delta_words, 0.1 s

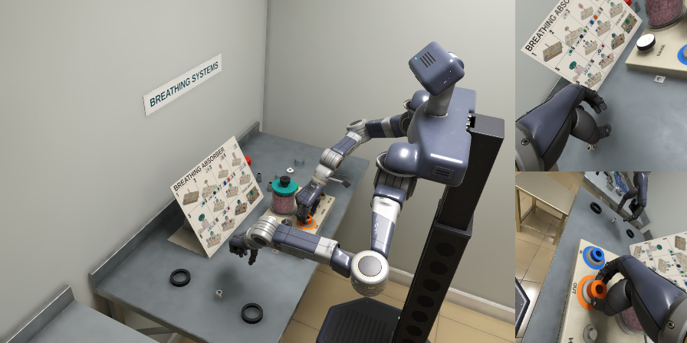R 221 1030 1228, -2 100 1, -72 -1 -69, 31, tips 14 22 124, 23 68 125, 5 69 125, -10 43 56, -22 42 51. L -5 1000 981, 0 100 0, 55 0 -83, 29, tips 15 -25 124, 23 -69 125, 6 -69 125, -10 -40 66, -21 -39 60. Base. Camera 1928, 2 56 83, 100 -3 0

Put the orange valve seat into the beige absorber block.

R down 3 close 15t502525493i498487496m500488496r500500500l500500500 L right 0 open 1t500500500i500500499m500499500r500500500l500500500 B500500500
